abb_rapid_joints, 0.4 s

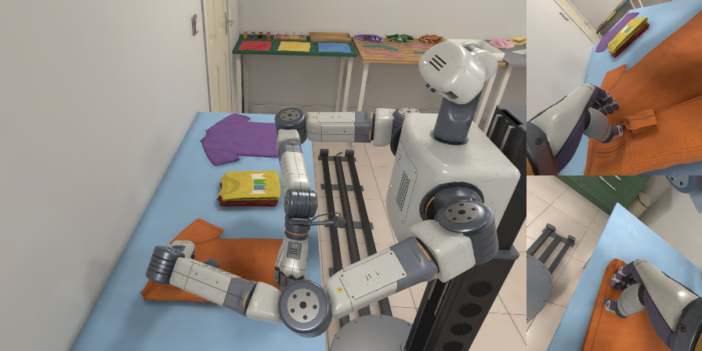R joints 85 12 -101 109 72 -57 22, 374 101 26, -4 -20 -98, 17 96 -21, 26, tips 15 26 124, 21 67 125, 4 67 125, -12 68 121, -28 70 109. L joints 66 20 -59 48 105 -70 -74, 674 82 26, 5 -20 -98, -5 98 -21, 30, tips 15 -24 125, 21 -69 126, 4 -69 125, -12 -70 121, -27 -71 109. Torso joints 608. Base. Camera 426 797 816, 5 -83 -55, -100 -6 1
T_ROB_R: MoveAbsJ [84.9,12.2,-100.9,109.3,72.0,-56.9,22.0], vmax, fine, tool0;
T_ROB_R: g_MoveTo 26.0;
T_ROB_R: Set_thumb [15.3,26.2,124.4];
T_ROB_R: Set_index [20.8,67.2,125.2];
T_ROB_R: Set_middle [4.2,67.1,125.1];
T_ROB_R: Set_ring [-12.5,67.8,121.5];
T_ROB_R: Set_little [-27.6,69.6,109.1];
T_ROB_L: MoveAbsJ [66.0,20.3,-59.4,48.1,104.8,-70.1,-74.1], vmax, fine, tool0;
T_ROB_L: g_MoveTo 29.7;
T_ROB_L: Set_thumb [14.8,-24.3,124.6];
T_ROB_L: Set_index [21.1,-69.0,125.6];
T_ROB_L: Set_middle [3.8,-69.0,125.3];
T_ROB_L: Set_ring [-12.4,-69.7,121.5];
T_ROB_L: Set_little [-27.3,-71.5,109.1];
Set_torso [608.1];
Set_base [0.0,0.0,0.0];

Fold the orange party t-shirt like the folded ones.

T_ROB_R: MoveAbsJ [84.9,12.6,-100.9,109.7,72.0,-56.9,22.0], vmax, fine, tool0;
T_ROB_R: g_MoveTo 26.4;
T_ROB_R: Set_thumb [15.4,25.9,124.5];
T_ROB_R: Set_index [20.9,66.9,125.3];
T_ROB_R: Set_ring [-12.5,68.2,121.5];
T_ROB_R: Set_little [-27.5,69.0,109.3];
T_ROB_L: MoveAbsJ [66.0,19.9,-59.4,48.0,104.6,-69.8,-73.8], vmax, fine, tool0;
T_ROB_L: g_MoveTo 29.6;
T_ROB_L: Set_thumb [15.8,-24.3,123.6];
T_ROB_L: Set_index [21.1,-68.7,125.4];
T_ROB_L: Set_middle [3.8,-68.4,125.2];
T_ROB_L: Set_ring [-12.3,-69.2,121.5];
T_ROB_L: Set_little [-27.3,-70.8,109.1];
